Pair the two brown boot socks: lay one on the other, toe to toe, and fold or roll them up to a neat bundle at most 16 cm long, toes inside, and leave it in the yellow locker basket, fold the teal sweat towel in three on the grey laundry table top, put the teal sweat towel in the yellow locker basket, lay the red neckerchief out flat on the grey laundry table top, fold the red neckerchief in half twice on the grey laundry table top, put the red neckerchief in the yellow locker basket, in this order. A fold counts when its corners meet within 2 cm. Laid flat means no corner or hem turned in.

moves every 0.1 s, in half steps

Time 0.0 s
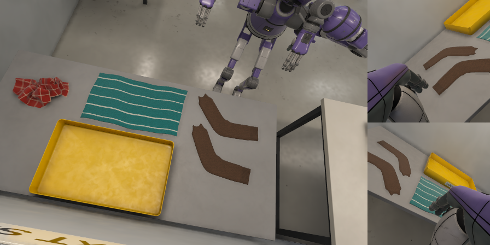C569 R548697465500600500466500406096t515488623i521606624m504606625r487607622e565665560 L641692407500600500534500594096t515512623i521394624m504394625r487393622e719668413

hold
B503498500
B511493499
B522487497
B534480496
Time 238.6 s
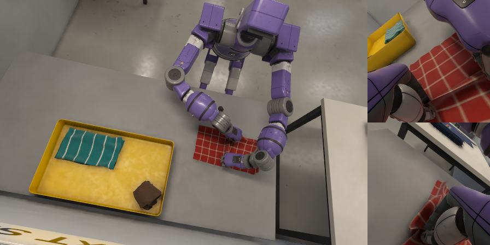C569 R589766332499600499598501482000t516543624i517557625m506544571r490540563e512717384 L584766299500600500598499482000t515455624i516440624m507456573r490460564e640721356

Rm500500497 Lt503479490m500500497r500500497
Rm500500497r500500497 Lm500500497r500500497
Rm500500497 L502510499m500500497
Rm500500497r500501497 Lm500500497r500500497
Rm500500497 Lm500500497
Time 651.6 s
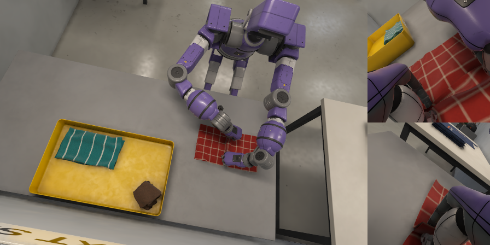C569 R590766334499600500598501483000t516540621i517554622m507544564r490542557e515718388 L584766300500600499598500482000t517460621i517444622m507455563r490458556e632712360

Rt502516494i503485494r500501499 Li502515495
Rm500501499 Lt501485494i502515494
Ri500484493 L500510500t501484494i502516494
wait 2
R499510498 Lt501483493i503517493
Rt502517493
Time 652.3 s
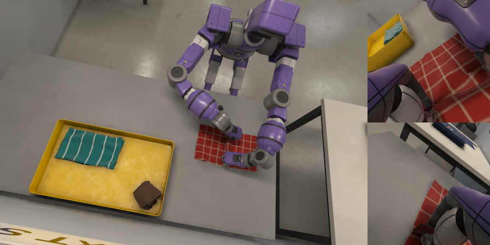C569 R590766334499600500599501483000t515540622i517554623m507545563r490543556e515718388 L584766300500600499598500482000t516460622i516444623m507455562r489457556e632712360

L501510497
R497510499
hold
hold
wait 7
R497488499 L502488499e521494494
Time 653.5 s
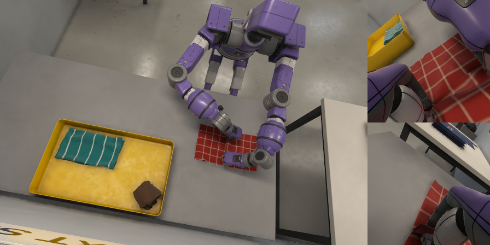C569 R590766334500600500599501483000t515540622i517554623m507545563r490543556e515718388 L584766300500600499598500482000t516460622i516444623m507455562r489457556e631712360

R499462498 L502462499
R504426500 L503428501
R509402509i503483493 L506402508i503518493
R519392520e502440495 L518390518
R531396529t502518493 L531396529t502482493
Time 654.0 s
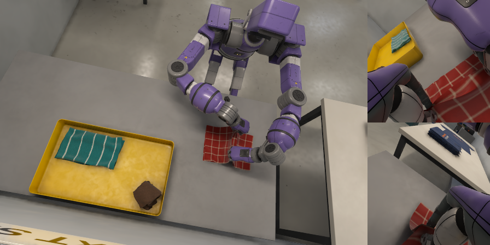C569 R593744336499600500599501483000t515539622i517554623m507545563r490543556e515708387 L586744303501600499598499482000t516460622i516444624m507455562r489457556e644703357

R542406539i503483492 L543406541i504518492e604450501
R550412546t502519493 L554412549503498501500i504519492e601452505
R562418547 L564418551t501481492
R572426544i501482492 L572424544
R585442531t502519492 L587440530i491514493
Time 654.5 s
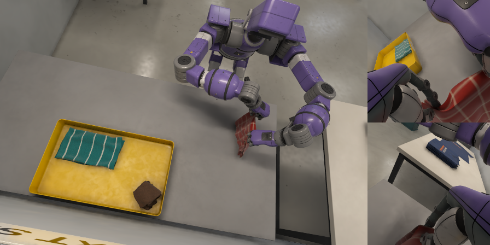C569 R609722348499600500599501483000t515540623i518554624m507545563r490543556e521695384 L602722314501600499599499483000t513454621i528448624m507455562r489457556e670692359

R597456514 L598454513t504486494
R607472499t503520492i503481491e588466471 L606472498i495516492e560492521
R605486490e591476476 L604484488i503519491e551496521
R586494488e574488483 L587492485t511485495e536498518
R560500490e555492490 L561496487i501519491
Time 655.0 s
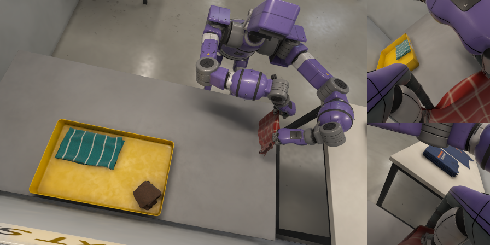C569 R632716347499600501599501483000t514540623i516554624m507545563r490543556e543688377 L626716314500600500599500483000t506455620i516445624m507455562r489457556e686690365

R529500494 L529498492
Li504520491
L501500497t511485494
R500502500 Lt511484494
hold
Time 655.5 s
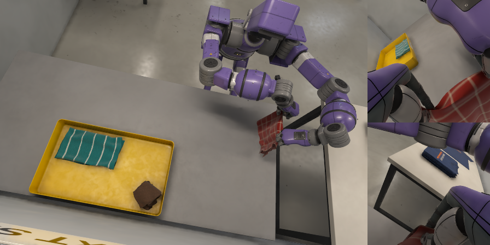C569 R636716346499600500598501483000t514540623i516554624m507545563r490543556e547687376 L630716313501600500598499483000t506454621i516445625m507455562r489457556e687690365

hold
Li504521490
hold
hold
hold
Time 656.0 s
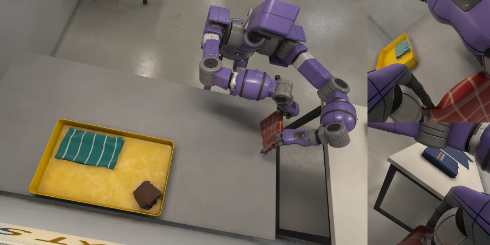C569 R636716346499600500599501483000t514540623i516554624m507545563r490543556e547687376 L630716313501600501598499483000t506454621i517445625m507455563r489457556e687690365

hold
hold
hold
hold
hold
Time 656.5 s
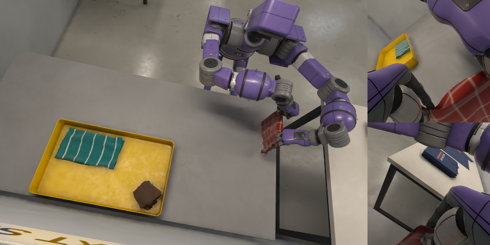C569 R636716346499600500599501483000t514540623i516554624m507545563r490543556e547687376 L630716313501600500598499483000t506454621i517445625m507455563r489457556e687690365

hold
hold
hold
hold
hold
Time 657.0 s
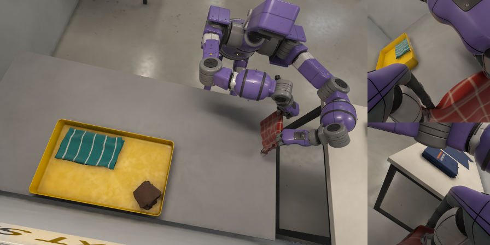C569 R636716346499600500599501483000t514540623i516554624m507545563r490543556e547687376 L630716313501600501598499483000t506454621i517445625m507455563r489457556e687690365

hold
hold
hold
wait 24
R485516501499500498500 L487516500
R466530504 L470532502498498501500
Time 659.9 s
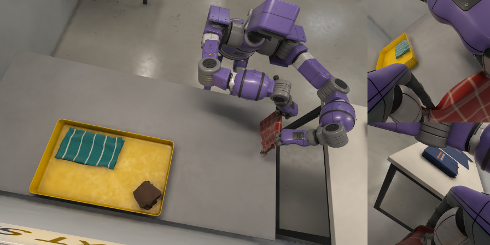C569 R635717346500600500599501483000t514540623i516554624m507545563r490543556e546687376 L629717314501600500598499483000t506454621i517445625m507455563r489457556e687691365

R436542510 L440544506
R413544515501500497500 L416546511
R401544517e403534529 L400544515e462512483
R399542518e407530538 L396540517e457508481
R397544518e410534543 L396544517e448512481
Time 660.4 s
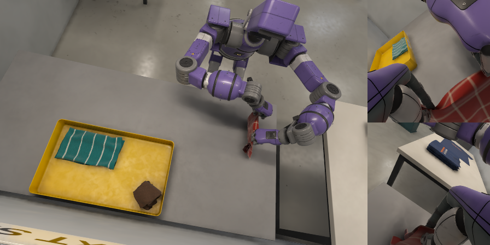C569 R611729350501600500598499482000t514540623i516554624m507545563r490543556e523696383 L605729317501600500599499483000t506454621i517445625m507455563r489457556e679695362

R399548518e417536549 L398548516e443518480
R401556517e422538553 L402558514e443522484
R407560516e430538556 L406560514e442524487
R410564517 L409564515e441528490
R410568517 L409566515e432530490
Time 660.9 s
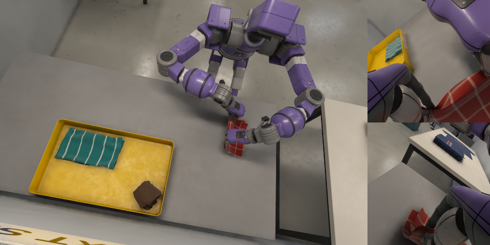C569 R585745355501600500598499483000t514540623i516554624m507545563r490543556e503707397 L579745322501600500599499483000t506454621i517445625m507455563r489457556e663701357

R410566517 L410564512e430530495
R412564516 L411562514e428530500
R420556514i504480491 L419556512e428528503
R430548513 L429548511e433524505
R446536509 L445536507
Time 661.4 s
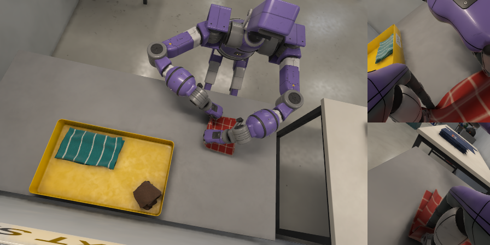C569 R564760359501600500598499483000t514540623i516554624m507545563r490543556e491714414 L558760325501600500599499483000t506454621i517445625m507455563r489457556e644708357

R462526508t504521491 L461524506
R471518506 L471518504
R475516504t503521491 L477516503
R485510501 L485508501
hold
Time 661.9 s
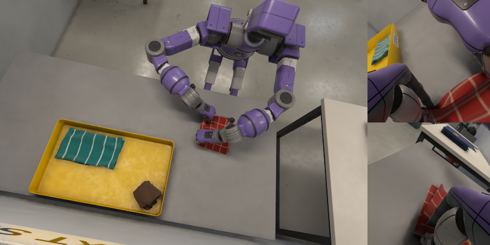C569 R557764360501600500598499483000t514539623i516554624m507545563r490543556e488715419 L551764327500600500599500483000t506454621i517445625m507455563r489457556e636711359

hold
hold
hold
R500492500501500506500 L501494497501500506500
R500486500502500513500t502511496i502490496m500500502r500499502 L501490497502500513500t510494498i501511495m500500502r501500501
R498488501501500515500t501485503i499516503m500499505r500499505 L499492498503500514500t508521505i498486502m500502506r501501505
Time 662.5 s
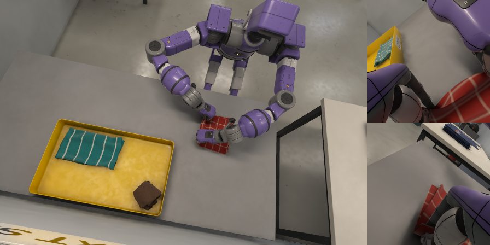C569 R557763360497600501598503483000t514539623i516554624m507545563r490543556e489714418 L551763326496600500599504484000t506455621i517445625m507455563r489457556e638712359

R496494500501500515500t501462502i498537502m500500507r500496507 L497496499502500513500t509542504i498466502m500501507r501502508
R493496499502500513500t500458501i498537502m500499508r500498507 L492498502504502512500t506544501i498459500m500501508r500500507
R489498501504500512500t500471498i500527498r500499505 L490498503504500512500i499472498r500501505
R485498501502500508500t500489498m499499504r500501503 L486498503502500508500t500513498i500489498m500500504
R483498502t500497499 L484498504t500504500
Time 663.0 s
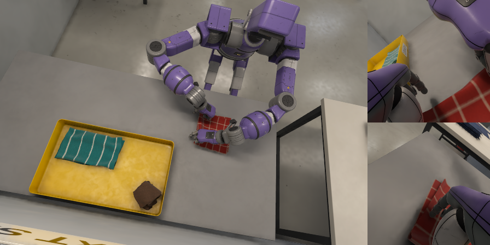C569 R554762360486599503598514483056t515498624i515595626m506544573r490540565e490713417 L548762327486599502598514484056t515502624i515404625m507457573r490459565e639715359

R479498504r500500501 L478500505
R478500505m500500501 L478500505
R477500503 L478498505
R479498502 L478498505
R478498505 L477498503
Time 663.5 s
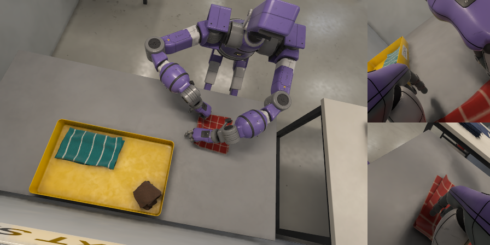C569 R548762361486599502597514483057t515497624i515596625m506543574r490540566e488712420 L542762328486599503598514484058t515503625i515404625m507456574r490459566e633715360

R478500505 L478500505
R479500504e494492514 L479500504
R483496502 L481496503
R489478501 L487478502
R496458500 L498458501e505472497
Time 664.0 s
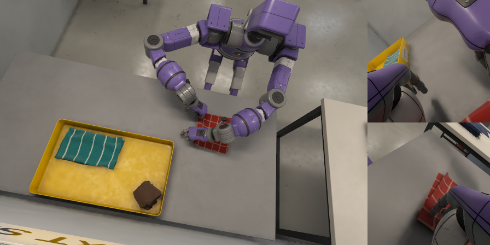C569 R543760362486599502597514483057t515497624i515596625m506543574r490540566e486711424 L537760329486599503598514484058t515503625i515404625m507456574r490459566e628714362

R502436499499508498500 L518436500499494498500e534456487
R507428496500518496500 L542426499500484496500e563446479
R512444492499532494500 L571438498501472493500e596440478
R515468490497544490500 L596464499500464491500
R517482489495550489500 L607476499501460488500
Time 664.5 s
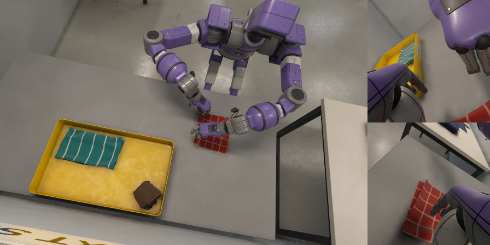C569 R546746361491600503592509462057t515497624i515596625m506543574r490540566e485706426 L551745328490600499600510502058t515503625i515404625m507456574r490459566e647700357

R515486490495550489500 L608478501503458487500
R514486488493550490500 L603480504504456489500e593440516
R515488486494552492500 L596486508504452491500
R515494486496552496500 L574494523504448494500
R514500484497550499500 L549504536503446496500
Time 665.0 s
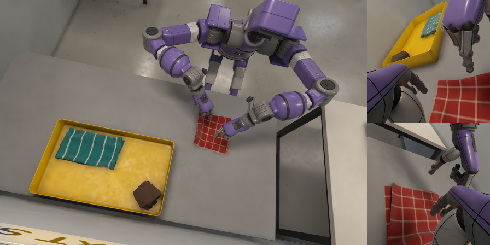C569 R550743357499600500564501423057t515497624i515596625m506543574r490540566e484706429 L578741330499600499590501544058t515503625i515404625m507456574r490459566e671685361

R512504483500550500500e504488482 L537508542504444498500
R511504481500550500500e509490473 L535510543502444499500
R512502480500550500500 L535510543502444499500
R514504484500546500500 L532508540502446499500
R509504487498536501500 L525508532500458500500e495478507
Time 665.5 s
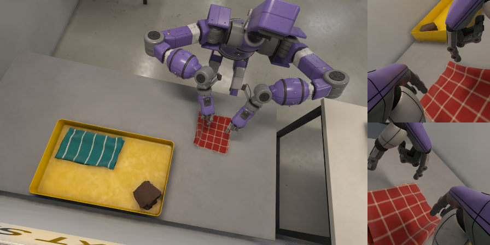C569 R553744352500600500524501403057t515497624i515596625m506543574r490540566e487704421 L587743342500600500557500582058t515503625i515404625m507456574r490459566e676677365

R506502490498526501500 L516504523500470500500e493486504
R503500496500514500500 L508502512e494494501
R502500499
L500500500500500500500
hold
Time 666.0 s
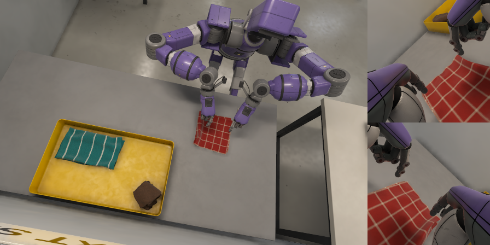C569 R554744351499600500512500401057t515497624i515596625m506543574r490540566e489704418 L590744345499600500546501589058t515503625i515404625m507456574r490459566e675675366

hold
R511500504497488499500 L495498489500510500500
R524498508497476499500 L489498479498520501500
R542498512495462498500 L484496463496534502500
R555496515494450496500 L481494454496544504500
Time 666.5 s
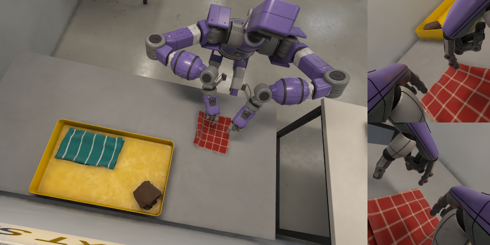C569 R561743353500600497533497406057t515497624i515596625m506543574r490540566e489705418 L587743339499600498561502579058t515503625i515404625m507456574r490459566e676677365

R558496518494444496500 L479492446496548504500
R561498518493442495500e505502488 L476494445494550505500e500522491
R569504517495440494500e512504478 L472500445495552507500e495528489
R573512512495442494500e519512466 L471510447496554509500
R583526505496442493500e530522449 L465526448494556510500
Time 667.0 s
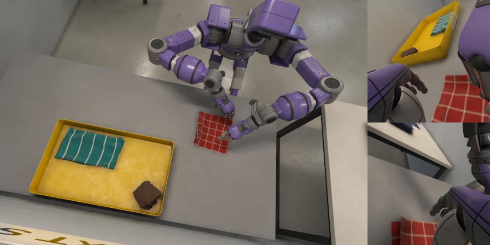C569 R579745357507600493577490437057t515497624i515596625m506543574r490540566e491706413 L579744324491600497590509542058t515503625i515404625m507456574r490459566e675685362

R590536501495444491500e538528443 L460540451494558510500
R592540500495446491500 L458544452496558511500
R589538500495448491500 L457542455496556511500
R569532499499460494500 L467536465497544508500
R549520500499472494500 L476524474499532507500
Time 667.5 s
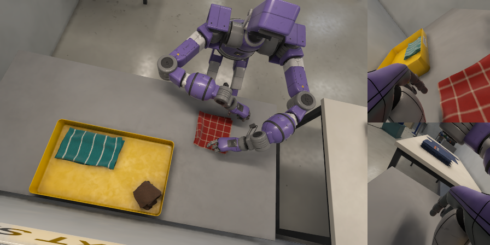C569 R601754357516599497596484475057t515497624i515596625m506543574r490540566e503715397 L569754314482598502598518496058t515503625i515404625m507456574r490459566e659709357

R525510501498486496500 L489512488499516503500
R510504502 L496504496498506501500
hold
R498500501500500500500 L502500499
hold
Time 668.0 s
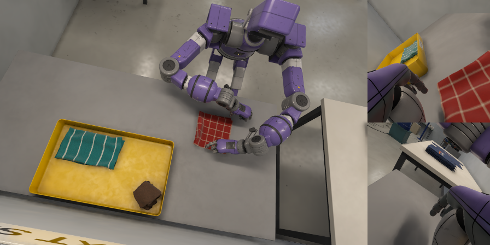C569 R603755357517598496596482480057t515497624i515596625m506543574r490540566e506717395 L568755313481598502598519491058t515503625i515404625m507456574r490459566e653711357

hold
R500518500 L500520500
R499538498 L499538498
R501540497 L499538498
R500530500 L500528500
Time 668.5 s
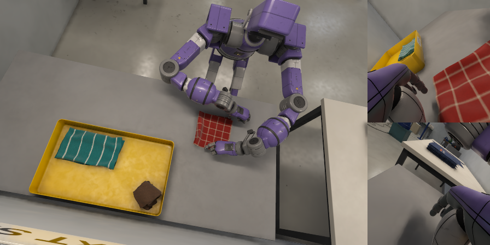C569 R603761357517598497596482480057t515497624i515596625m506543574r490540566e506720396 L568761312481598502598519492058t515503625i515404625m507456574r490459566e653715357

R501520502e500502500 L500520500498498501500
R500516500 L500516500
L500510500
R500504500
hold
Lt500499500
